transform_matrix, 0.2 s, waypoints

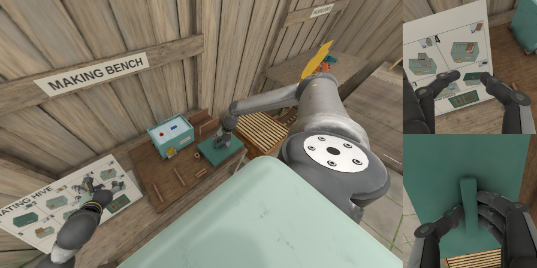R 436 -439 79, 13 1 -99, 99 1 13, 17, tips 0 -16 144, 23 18 146, 0 18 147, -23 19 146. L 491 171 229, 75 -13 -64, -31 -93 -17, 30, tips 0 25 145, 23 -101 130, 0 -23 146, -23 -101 131. Base. Head -36 52. Camera 115 -46 807, 50 -36 -79, -59 -81 0
right matrix: -0.007 0.992 0.128 0.436 1.000 0.005 0.013 -0.439 0.012 0.128 -0.992 0.079; gripper: 0.017; thumb: 0.000 -0.016 0.144; index: 0.023 0.018 0.146; middle: 0.000 0.018 0.147; ring: -0.023 0.019 0.146
left matrix: 0.578 -0.311 0.754 0.491 -0.331 -0.934 -0.132 0.171 0.746 -0.173 -0.643 0.229; gripper: 0.030; thumb: 0.000 0.025 0.145; index: 0.023 -0.101 0.130; middle: 0.000 -0.023 0.146; ring: -0.023 -0.101 0.131
base: 0.000 0.000 0.000
head: -0.629 0.907

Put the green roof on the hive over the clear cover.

right matrix: -0.006 0.992 0.128 0.446 1.000 0.005 0.012 -0.430 0.012 0.128 -0.992 0.114; gripper: 0.002; thumb: 0.000 0.000 0.138; index: 0.023 0.011 0.143; middle: 0.000 0.009 0.144; ring: -0.023 0.009 0.144
left matrix: 0.578 -0.311 0.754 0.491 -0.330 -0.935 -0.132 0.171 0.746 -0.173 -0.643 0.229; index: 0.023 -0.103 0.129; ring: -0.023 -0.103 0.129
